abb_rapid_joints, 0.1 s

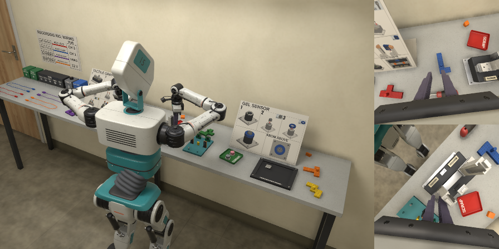R joints 95 29 -84 103 -83 95 -43, 428 -78 121, 1 5 -100, 88 48 3, 12. L joints 90 67 -75 127 -101 86 52, 460 259 148, 43 -6 -90, -12 -99 1, 30. Torso joints 345. Base. Camera -1180 -765 1178, 80 30 -51, 36 -93 2
T_ROB_R: MoveAbsJ [95.3,28.7,-83.6,103.2,-83.1,94.7,-43.4], vmax, fine, tool0;
T_ROB_R: g_MoveTo 11.8;
T_ROB_L: MoveAbsJ [90.3,67.4,-75.2,127.1,-101.2,85.8,52.2], vmax, fine, tool0;
T_ROB_L: g_MoveTo 30.5;
Set_torso [345.0];
Set_base [0.0,0.0,0.0];

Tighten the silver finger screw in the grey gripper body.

T_ROB_R: MoveAbsJ [94.3,28.4,-82.4,103.2,-84.0,95.8,-70.1], vmax, fine, tool0;
